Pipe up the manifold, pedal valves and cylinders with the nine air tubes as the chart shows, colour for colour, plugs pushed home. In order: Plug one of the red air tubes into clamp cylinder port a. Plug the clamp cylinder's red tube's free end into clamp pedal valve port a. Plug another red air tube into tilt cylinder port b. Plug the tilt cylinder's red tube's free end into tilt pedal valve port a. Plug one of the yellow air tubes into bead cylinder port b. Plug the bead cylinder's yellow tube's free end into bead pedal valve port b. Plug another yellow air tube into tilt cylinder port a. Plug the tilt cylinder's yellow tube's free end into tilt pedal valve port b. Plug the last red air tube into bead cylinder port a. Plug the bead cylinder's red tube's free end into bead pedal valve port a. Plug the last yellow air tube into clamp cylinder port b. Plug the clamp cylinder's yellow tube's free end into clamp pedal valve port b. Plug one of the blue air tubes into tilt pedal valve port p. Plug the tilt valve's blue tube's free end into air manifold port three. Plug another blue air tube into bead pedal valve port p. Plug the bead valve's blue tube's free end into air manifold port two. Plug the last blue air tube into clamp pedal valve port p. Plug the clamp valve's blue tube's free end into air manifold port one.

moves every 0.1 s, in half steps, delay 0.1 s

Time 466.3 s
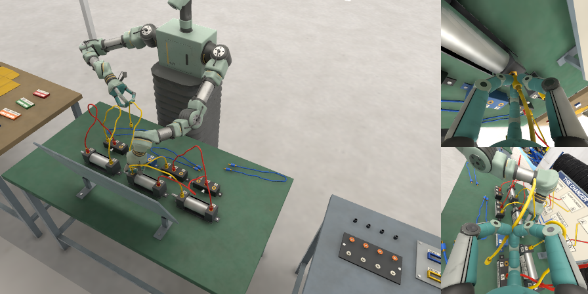C546 R401740548563534430425500433001t500486633i506503634m495502633e328724649 L412787483467594508437484424009t500514646i509495645m488493646e479742530

Lt498473482
Lt498473482
Lt498473483
Lt498473483
L505510503t498473483i479514484
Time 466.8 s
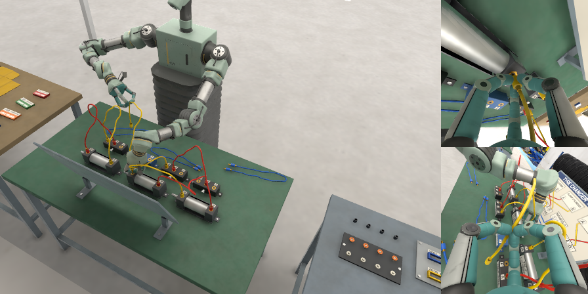C546 R401740547563534430425500433002t500486633i506503634m495502633e328724649 L412787483467594508437484424009t500514646i509495645m488493646e479743530

L505516503t498473483
L507522502t498473482m531526469
L507522502t498473482
L507526502t498473482
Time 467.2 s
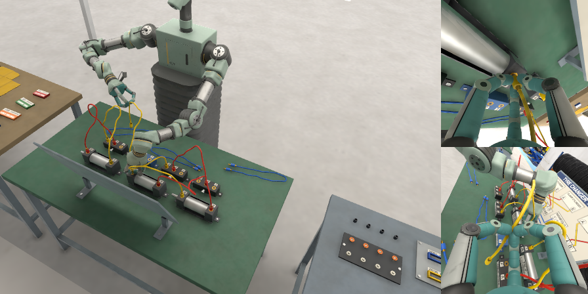C546 R401740547563534430425500433001t500486633i506503634m495502633e328724649 L412788483467594508437484424009t500514646i509494645m488494646e479743530

L507530502t498473482
L509532502501498498500t498473483i480514485
L509528502t500474484i471517474m534519472
L509530502
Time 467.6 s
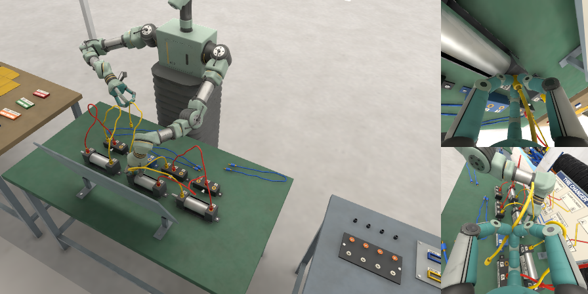C546 R401740548563534430425500433001t500486633i506503634m495502633e328724649 L412790483466594507437483424009t500514645i508495645m488494646e479743530

hold
hold
hold
hold
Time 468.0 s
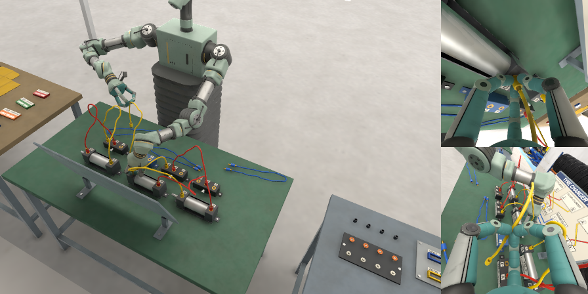C546 R401740548563534430425500433001t500486633i506503634m495502633e328724649 L412790482466594507437483424009t500514645i508495644m488493646e479743530

L507524504
L508522506
hold
L510522506
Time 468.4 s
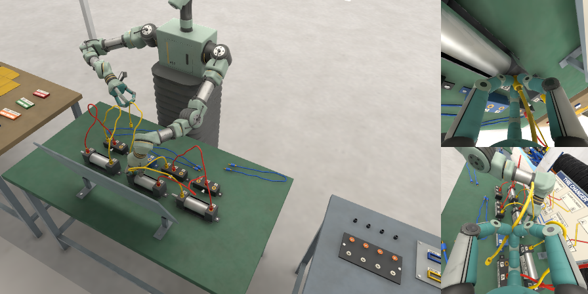C546 R401740548563534430425500433001t500486633i506503634m495502633e328725648 L413790482466594507437483424009t500514645i507495644m488493646e479743530

L510524506
L510526506
hold
L508528506
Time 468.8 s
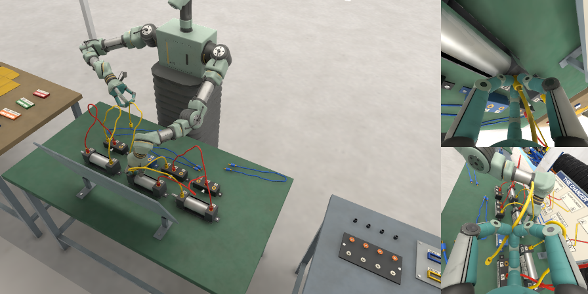C546 R401740548563534430425500434001t500486633i506503634m495502633e328724649 L413790482466594507437483424009t500514645i507495644m488493646e480744530

hold
hold
hold
hold
L508512506t500486493i485509490m519511489
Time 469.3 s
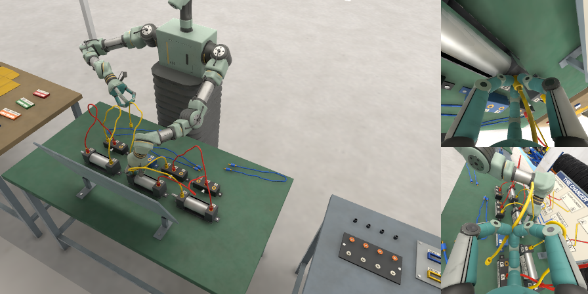C546 R401740548563534430425500433001t500486633i506503634m495502633e328724649 L413790483466594507437483424009t500514645i507495644m488494646e480744530

L508500506t500501500i499500500m501500500
L508498506t500501500i501499500m499499500
L509492504t500502500i503498500m498498500
L515470502t500502499i504497500m498498499
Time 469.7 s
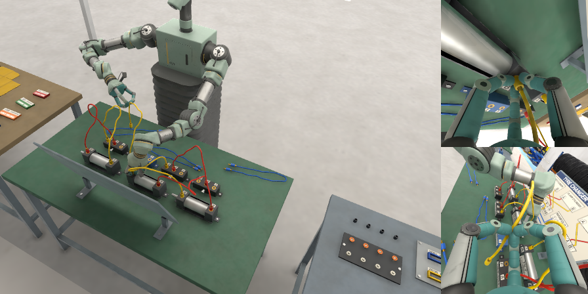C546 R401740547563534430425500433001t500486633i506503634m495502633e328725649 L413790483467594508437484424012t500518646i507496644m486493647e480744530

L529444500t500507500i511493502m493495500
L554416493502500506500t500512500i514492502m490494500
L584404487505500511500m492495500e557494474
L617406486511496516500t500504500i507496501
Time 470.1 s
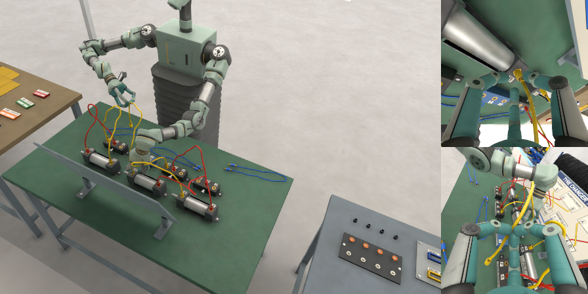C546 R401740547563534430425500434001t500486633i506503634m495502633e328724649 L418782482466594508437484424033t500527646i519489645m479488647e483744529

L638414497516490519500t500499500i504498501
L640428532518472512500
L629440576522456504500
L613452616526442495500
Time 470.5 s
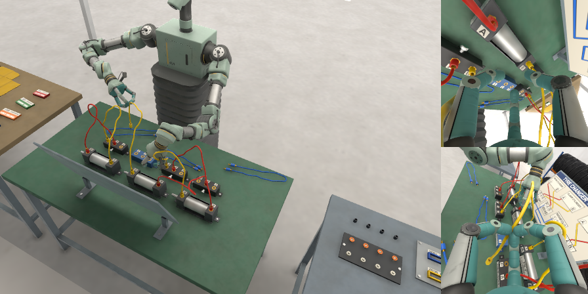C546 R401740547563534430425500433001t500486633i506503634m495502633e328724649 L437769483457590511446484417040t500528646i524486646m476486646e500746525

R507498502 L601460640530432490500i502499500
R526506495500494500500 L589468648534428488500i502499501e652486510
R550514484500488500500 L579478644537424490500e633480515
R572522474500484500500 L565490629540422493500e609484520
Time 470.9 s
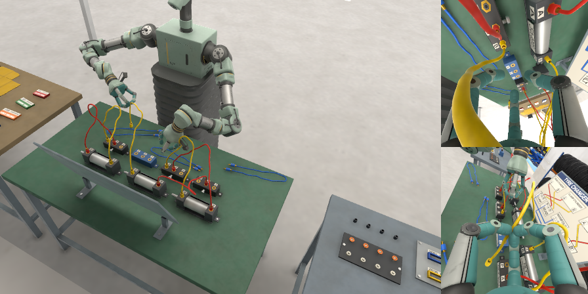C546 R402740547563534430426500433001t500486633i506503634m495502633e328725648 L450763500457590507474495403040t500528646i524487646m476486646e527748526

R587526468501482502500 L549504609541420497500i499500500e587494524
R594530466501480502500 L528518588542420501500e564508528
R596530465500478500500 L511528570542422503500e544522531
R596530465500478500500 L500536558543422507500e531532537
